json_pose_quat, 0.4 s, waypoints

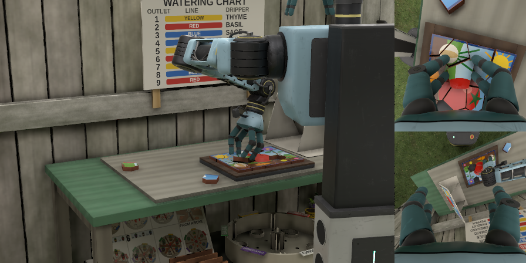R 442 -37 504, 0 0 -100, 0 100 0, 112, tips 19 -66 131, 19 66 131, -19 66 131, -19 -66 131. L 416 178 66, -21 33 -92, 85 53 0, 37, tips 19 27 131, 19 -26 131, -19 -29 131, -19 29 131. Base. Camera -1264 549 545, 96 -13 -23, -14 -99 -1
{"right": {"position": [0.442, -0.037, 0.504], "rotation": [0.001, 0.000, -1.000, 0.001], "gripper": 0.112, "thumb": [0.019, -0.066, 0.131], "index": [0.019, 0.066, 0.131], "middle": [-0.019, 0.066, 0.131], "ring": [-0.019, -0.066, 0.131]}, "left": {"position": [0.416, 0.178, 0.066], "rotation": [0.174, -0.474, -0.858, -0.095], "gripper": 0.037, "thumb": [0.019, 0.027, 0.131], "index": [0.019, -0.026, 0.131], "middle": [-0.019, -0.029, 0.131], "ring": [-0.019, 0.029, 0.131]}, "base": [0.000, 0.000, 0.000]}

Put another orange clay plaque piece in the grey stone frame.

{"left": {"position": [0.416, 0.178, 0.060], "rotation": [0.175, -0.471, -0.860, -0.094], "thumb": [0.019, 0.027, 0.132], "index": [0.019, -0.027, 0.131], "middle": [-0.019, -0.011, 0.127], "ring": [-0.019, 0.012, 0.127]}}
